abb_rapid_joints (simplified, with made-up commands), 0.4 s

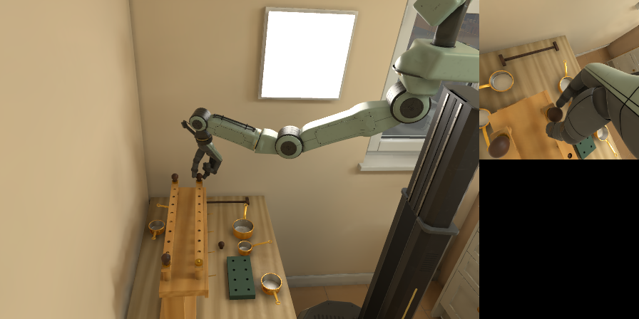R joints 8 55 49 -9 -111 128, 774 -113 350, 33 29 -90, -67 -59 -44, 19, tips 20 29 149, 20 83 150, 8 52 89, -13 48 79. Torso joints 833. Base. Camera 571 1096 1147, 3 -86 -51, -100 -7 5
MoveAbsJ [7.6,54.7,49.1,-8.8,-110.8,128.4], v10, fine, tool0;
g_MoveTo 19.2;
Set_thumb [19.7,29.4,149.0];
Set_index [19.9,83.5,150.2];
Set_middle [8.1,51.8,88.8];
Set_ring [-13.4,48.2,79.4];
Set_torso [833.4];
Set_base [0.0,0.0,0.0];

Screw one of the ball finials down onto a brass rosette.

MoveAbsJ [8.4,52.7,53.4,-11.3,-106.6,93.5], v50, fine, tool0;
g_MoveTo 18.6;
Set_thumb [19.4,29.0,149.1];
Set_index [19.6,83.0,150.2];
Set_middle [8.1,51.9,88.8];
Set_ring [-13.4,48.5,78.7];
Set_base [0.1,0.0,0.0];
